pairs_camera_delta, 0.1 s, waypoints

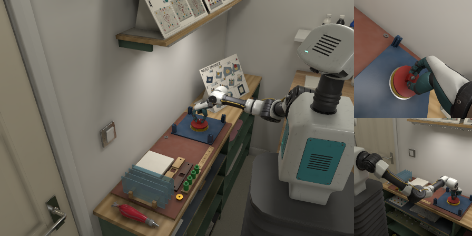R 133 14 1652, -1 84 54, -90 -24 36, 19, tips 15 29 124, 23 64 125, 6 63 125, -10 42 56, -22 41 51. Base. Camera 970, -1 -84 -54

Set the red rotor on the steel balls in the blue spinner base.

position x=+0 y=+0 z=+0 grip=-15 thumb thumb_x=-1 thumb_y=+0 thumb_z=+0 index index_x=+0 index_y=-1 index_z=+0 middle middle_x=+0 middle_y=-1 middle_z=+0 ring ring_x=+0 ring_y=-1 ring_z=+1 little little_x=+1 little_y=+0 little_z=+0 | base forward=+0 left=+0 turn_left=+0.0
